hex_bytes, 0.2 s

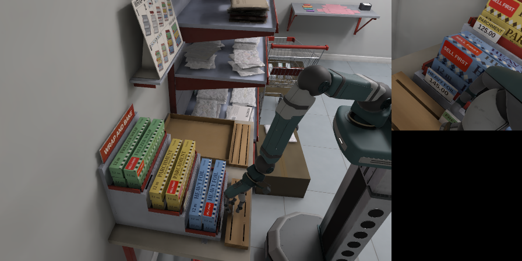R 149 938 658, 0 96 -27, -100 0 0, 9, tips 15 30 124, 15 64 125, 7 43 74. Base. Camera 1845, 0 62 78, 100 1 0

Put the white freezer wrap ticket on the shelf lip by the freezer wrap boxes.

7F7802827800800800EA6800800800800800800800800800800800800
